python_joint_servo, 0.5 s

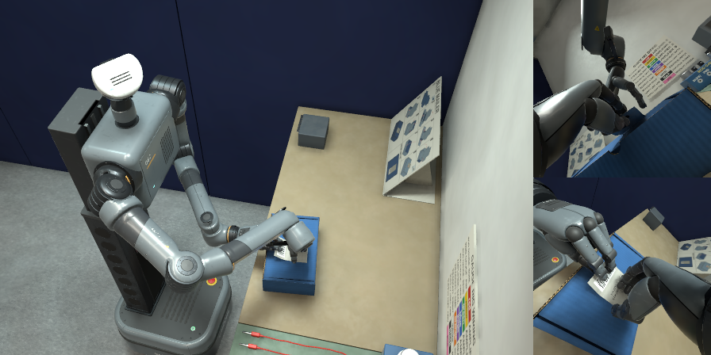R joints 62 41 -70 87 95 -61 -49, 562 -38 907, 2 -15 -99, -15 98 -15, 31, tips 17 23 123, 26 70 125, 6 70 125, -15 71 121. L joints -5 6 -53 102 83 57 -94, 500 -30 905, 86 13 -49, -50 2 -87, 0, tips 17 -42 123, 24 -54 125, 6 -53 124, -14 -43 57. Torso joints 729. Base. Camera 760 -942 2406, -19 61 -77, 96 27 -2
right.servo_j([1.090, 0.713, -1.225, 1.516, 1.653, -1.070, -0.849])
right.gripper.move(0.031)
right.move_thumb(0.017, 0.023, 0.123)
right.move_index(0.026, 0.070, 0.125)
right.move_middle(0.006, 0.070, 0.125)
right.move_ring(-0.015, 0.071, 0.121)
left.servo_j([-0.089, 0.113, -0.930, 1.773, 1.451, 0.995, -1.639])
left.gripper.move(0.000)
left.move_thumb(0.017, -0.042, 0.123)
left.move_index(0.024, -0.054, 0.125)
left.move_middle(0.006, -0.053, 0.124)
left.move_ring(-0.014, -0.043, 0.057)
torso.move(0.729)
base.move(0.000, 0.000, 0.000)

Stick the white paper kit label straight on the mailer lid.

right.servo_j([1.075, 0.701, -1.234, 1.500, 1.636, -1.052, -0.853])
right.move_thumb(0.017, 0.022, 0.123)
right.move_index(0.025, 0.071, 0.125)
left.servo_j([-0.089, 0.112, -0.929, 1.772, 1.452, 0.994, -1.639])
left.move_thumb(0.018, -0.055, 0.118)
left.move_index(0.023, -0.046, 0.121)
left.move_middle(0.006, -0.047, 0.122)
left.move_ring(-0.013, -0.043, 0.057)
